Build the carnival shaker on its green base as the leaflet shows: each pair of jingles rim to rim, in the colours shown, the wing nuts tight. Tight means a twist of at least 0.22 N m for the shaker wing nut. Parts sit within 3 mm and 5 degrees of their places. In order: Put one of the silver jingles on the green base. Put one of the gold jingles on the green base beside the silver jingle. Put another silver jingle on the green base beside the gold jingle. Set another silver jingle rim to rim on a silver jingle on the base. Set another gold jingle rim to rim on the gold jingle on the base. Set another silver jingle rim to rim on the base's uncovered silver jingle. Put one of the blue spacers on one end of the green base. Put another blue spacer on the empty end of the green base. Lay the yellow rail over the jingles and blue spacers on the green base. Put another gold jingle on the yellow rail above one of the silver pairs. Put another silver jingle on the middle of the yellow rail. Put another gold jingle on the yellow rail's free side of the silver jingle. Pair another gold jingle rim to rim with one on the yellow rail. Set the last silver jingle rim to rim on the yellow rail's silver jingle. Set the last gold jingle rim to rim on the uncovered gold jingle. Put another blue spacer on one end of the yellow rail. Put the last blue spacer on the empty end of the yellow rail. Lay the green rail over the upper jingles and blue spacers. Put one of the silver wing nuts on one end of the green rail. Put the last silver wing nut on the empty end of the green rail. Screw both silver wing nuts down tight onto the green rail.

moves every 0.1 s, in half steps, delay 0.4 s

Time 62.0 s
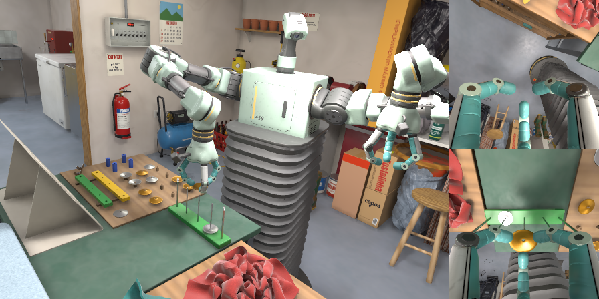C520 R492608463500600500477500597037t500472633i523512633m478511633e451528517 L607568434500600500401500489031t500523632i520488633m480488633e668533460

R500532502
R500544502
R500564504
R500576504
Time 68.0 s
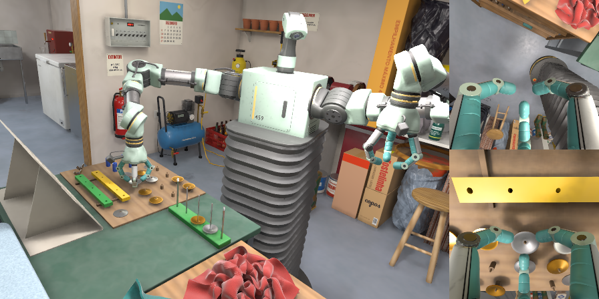C520 R430636516500600500477500597040t500474633i525514633m475514633e421547580 L607568434500600500401500489031t500523632i520488633m480488633e668533460

R500464504
R508432499
R519410489
R542404469
R563412451
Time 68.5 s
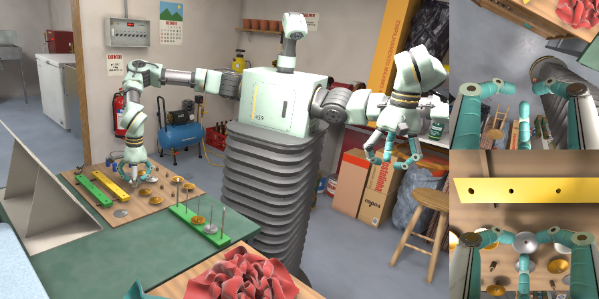C520 R430636516500600500477500597038t500475633i524514632m476514632e421547580 L607568434500600500401500489031t500523632i520488633m480488633e668533460

R579424436
R589434429e517456406
R593442427
R595448427
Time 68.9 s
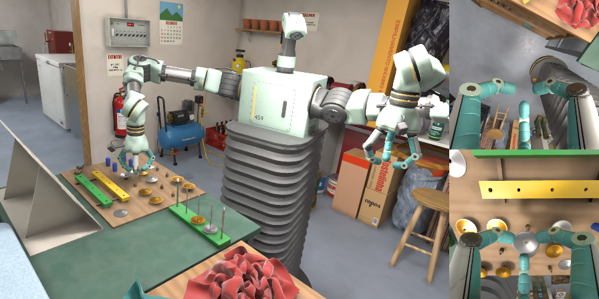C520 R432623514500600499477500597038t500476633i524514632m476514632e421542580 L607568435500600500401500489031t500523632i520488633m480488633e668533460

R597458427
R598472422
R598486422
R598496420
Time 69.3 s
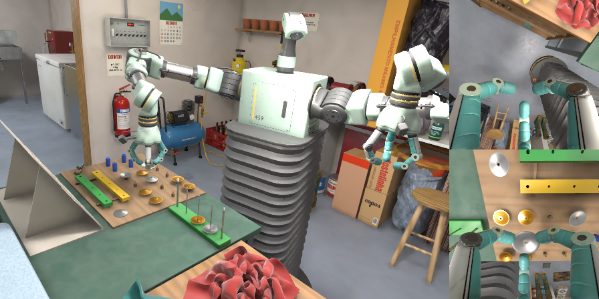C520 R446612503499600500477500597038t500476633i524514632m476514632e423534567 L607568434500600500401500489031t500523632i520488633m480488633e668533460

R595500425
R589504431
R572502446
R553502462t500504497i495498498m504499499
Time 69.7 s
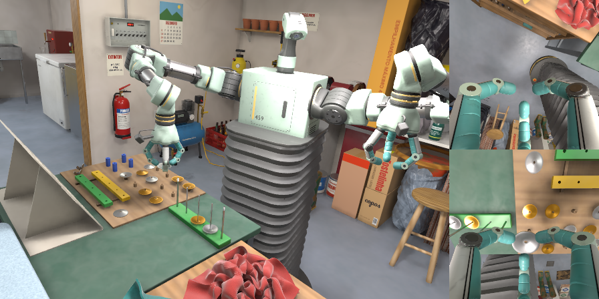C520 R461607491499600500477500597038t500476633i524514632m476514632e429531549 L607568434500600500401500489031t500523632i520488633m480488633e668533460

R529500480
R512498493
hold
hold
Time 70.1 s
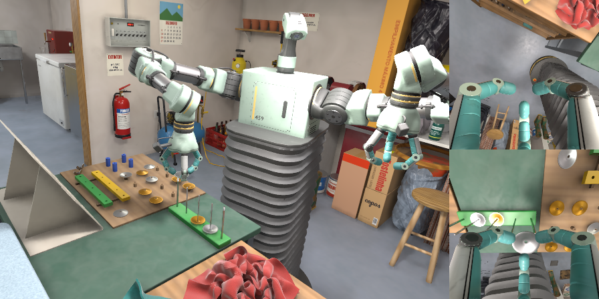C520 R478607477499600500477499597038t500476633i524514632m476514632e437531532 L607568434500600500401500489031t500523632i520488633m480488633e668533460

hold
hold
R500506498
R500516494
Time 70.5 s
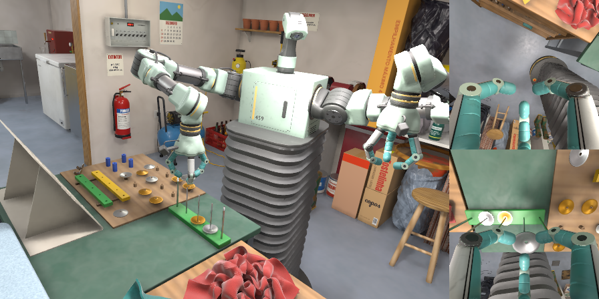C520 R482607474500600500477500597038t500477632i524515632m476515633e440532528 L607568434500600500401500489031t500523632i520488633m480488633e668533460

R500526494
R500530498
R498528502
R500526502
R500532504
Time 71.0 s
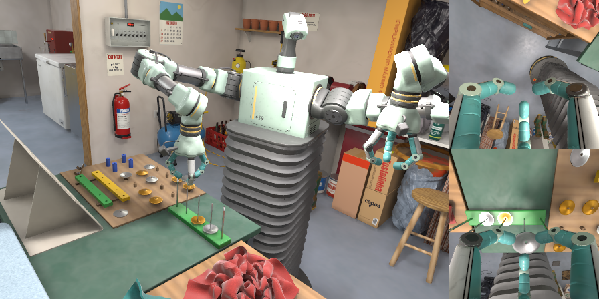C520 R482608474500600500477500597038t500477632i524515632m476515633e440532528 L607568434500600500401500489031t500523632i520488633m480488633e668533460

R500542504
R498560502
R500574502
R500582504
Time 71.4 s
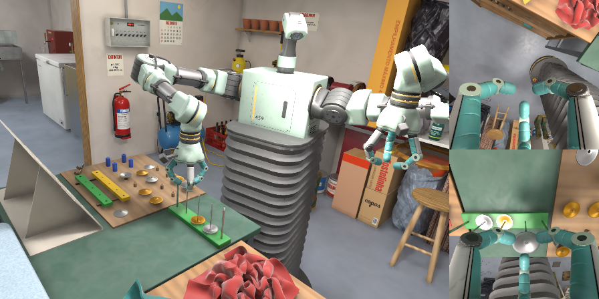C520 R482613473500600500477500597038t500477632i524515632m476515633e440536527 L607568434500600500401500489031t500523632i520488633m480488633e668533460

R500578504
R500562504
R500544502t500502499i497498499m504499499
R500526502t500501500i499499500m501500500
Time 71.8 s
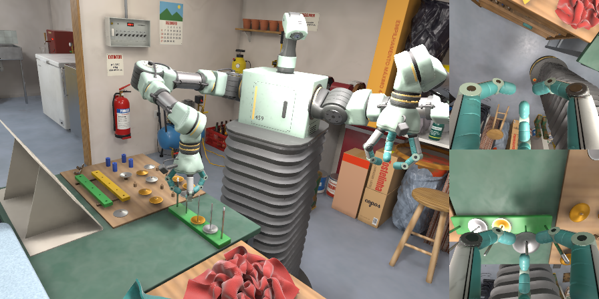C520 R482623473500600500477500597038t500477632i524515632m476515633e440542525 L607568434500600500401500489031t500523632i520488633m480488633e668533460

Rt500499500i501500500m499500500
Rt500498500i502501500m498501500
Rt500496500i503502501m496502501
Rt500494500i504503502m496502502
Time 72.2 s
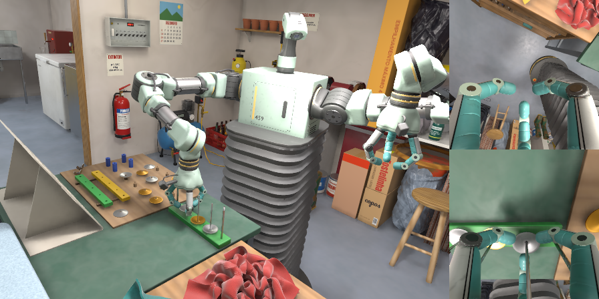C520 R482634473500600500477500597038t500477632i524515633m476515633e440550524 L607568434500600500401500489031t500523632i520488633m480488633e668533460

Rt500492505i506503505m494503505
Rt500492505m496502504
hold
Rt500497502
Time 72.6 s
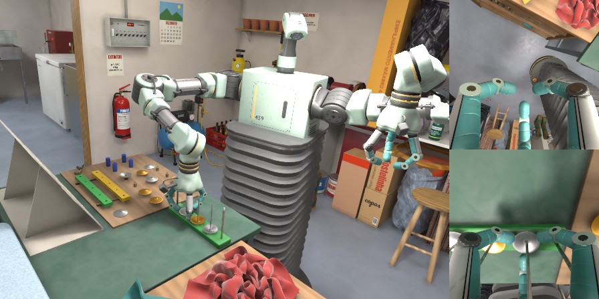C520 R482636473500600500477500597042t500474632i526516633m474516633e441551524 L607568434500600500401500489031t500523632i520488633m480488633e668533460

R498486504e502490498
R498468504e500474502
R498438502t500499500
R500412502
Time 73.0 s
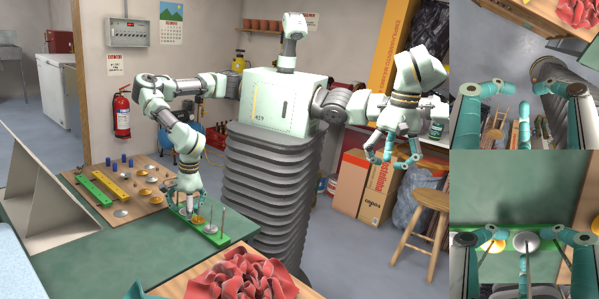C520 R482636473500600500477500597056t500465637i532519638m469519638e441551524 L607568434500600500401500489031t500523632i520488633m480488633e668533460

R500386502
R500372502i499499499m501499499
R492380505t500504496i497498496m503498496
R482394501500498500500t500503499i496498499m503497499
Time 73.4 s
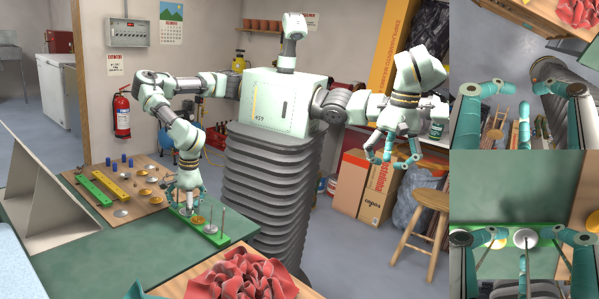C520 R482632473500600500477500597057t500464638i532519638m469519638e440547524 L607568434500600500401500489031t500523632i520488633m480488633e667534460

R454426501500492500500t500501498i498499497m502499497
R424458500500486500500t500501500i499499500m501499500
R396490500502480498500t500502500i496498498m504498498
R380510499502478498500t500501498i500500499m500500499
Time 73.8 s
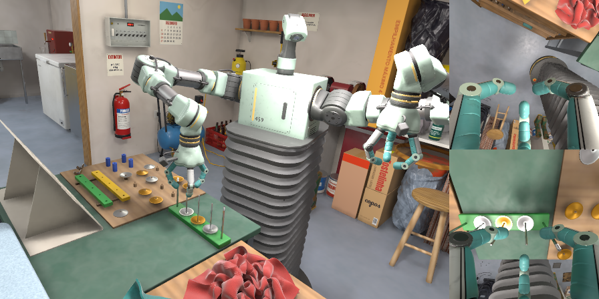C520 R482613473500600499477500597054t500465637i530518636m470518636e440535527 L607568434500600500401500489031t500523632i520488633m480488633e667534460

R376528499500478500500t500501499i498499498m502499498
R378542501500480500500t500499499i502501500m498501500
R384560501500480502500
R392572500500482500500
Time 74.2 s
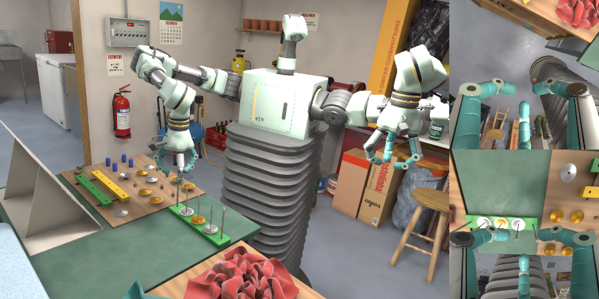C520 R471604472500600500471500596048t500467636i528516635m472516635e438529533 L607568434500600500401500489031t500523632i520488633m480488633e667534460

R402580499498482502500
R408580501498484500500
R422568502498486502500
R440552502500490502500
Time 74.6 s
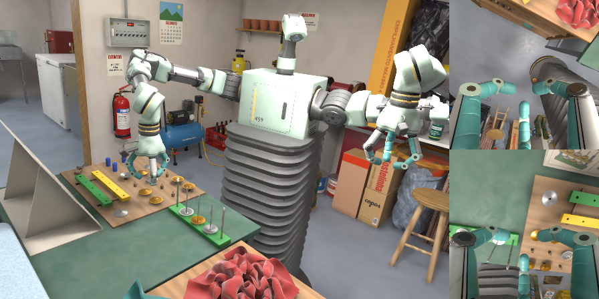C520 R451610472501600500459500591048t500467634i528516634m472516633e433534538 L607568434500600500401500489031t500523632i520488633m480488633e667534460

R464530503498494502500
R482514501
hold
R498500502500500500500
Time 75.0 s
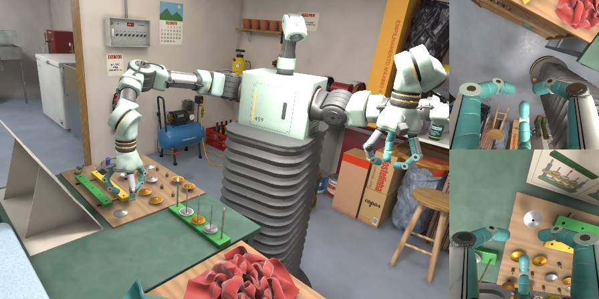C520 R435624471501600500451500587050t500467634i528516634m472516634e431543539 L607568434500600500401500489031t500523632i520488633m480488633e667534460

hold
hold
R502516504
R502534504
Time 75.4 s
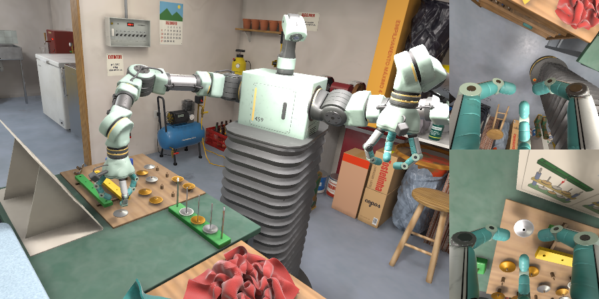C520 R430628471500600500448500586050t500467634i528516634m472516634e431546539 L607568434500600500401500489031t500523632i520488633m480488633e667534460

R502550504
R502554502
R502548502
R502540502t500505499i497498499m503498499
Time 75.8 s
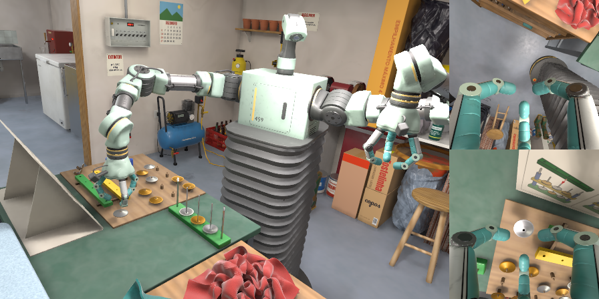C520 R430628471500600500448500586050t500467634i528516634m472516634e431547538 L607568434500600500401500489031t500523632i520488633m480488633e667534460

R500524504i496498499m504498499
R500512504t500504499
R500504504i495497499m505497499
hold
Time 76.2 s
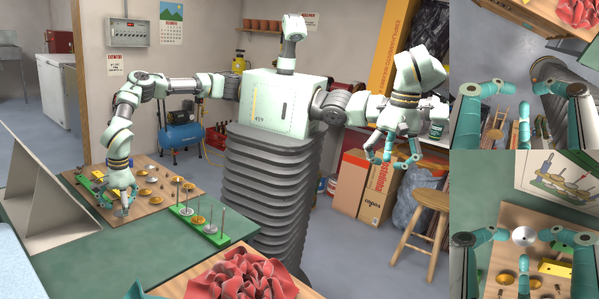C520 R430637471500600500448500586050t500467634i528516634m472516634e432552537 L607568434500600500401500489031t500523632i520488633m480488633e667534460

Rt500505500i496498500m504498500
Rt500504499i499499499m502499499
Rt500506498i496497497m504497497
Ri495497497
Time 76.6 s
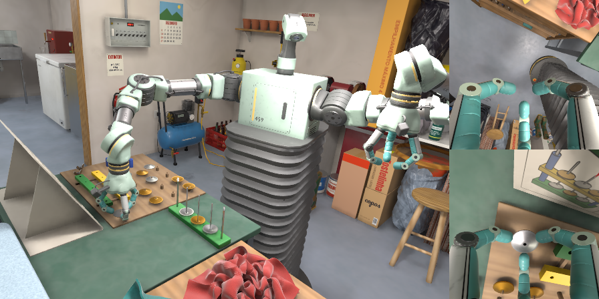C520 R430640471500600500448500586040t500472633i524514633m476514633e432554537 L607568434500600500401500489031t500523632i520488633m480488633e667534460

R498492504
R498470504i495497498
R504438504
R516404499
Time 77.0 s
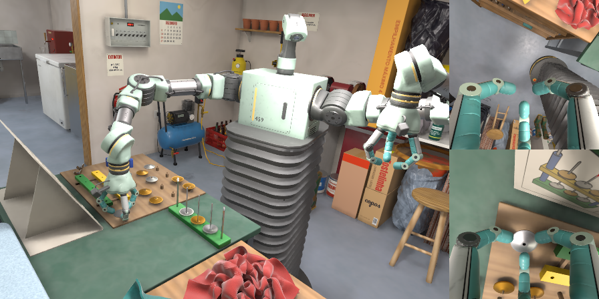C520 R430640471500600500448500586038t500473633i523514632m477514632e432554537 L607568434500600500401500489031t500523632i520488633m480488633e667534460

R540386493500502500500
R565386485500508500500
R591400479500514500500
R610416474500516500500
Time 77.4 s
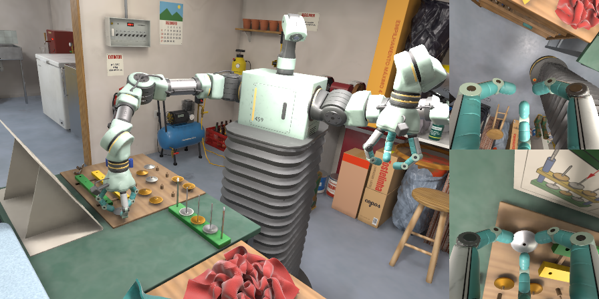C520 R430637471500600500448500586038t500473633i523514632m477514632e432552537 L607568434500600500401500489031t500523632i520488633m480488633e667534460

R620430471502516500500
R626440470500516500500
R630452470500516500500
R634468470500516498500
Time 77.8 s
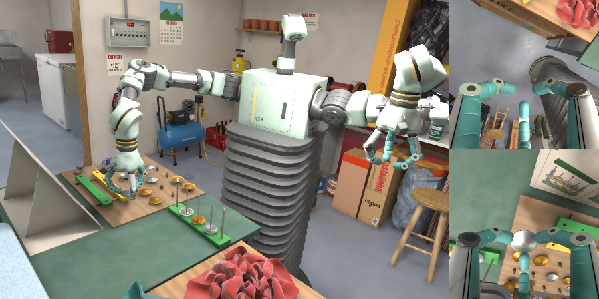C520 R439619469500600500451500587038t500473633i523514632m477514632e433540537 L607568434500600500401500489031t500523632i520488633m480488633e667534460

R636482468500518498500
R638494468500518498500
R636500468500518500500
R632502468500516500500
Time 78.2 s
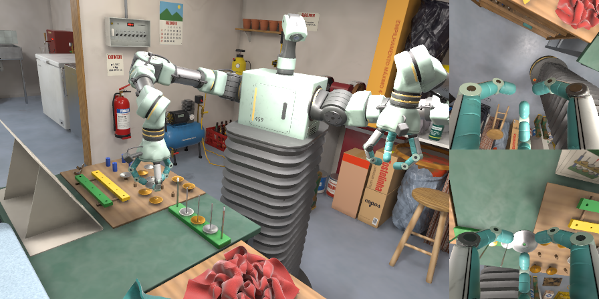C520 R460608463499600500460500592038t500473633i523514632m477514632e439533529 L607568434500600500401500489031t500523632i520488633m480488633e667534460

R616502473500514500500
R591502481500512498500
R559500490
hold
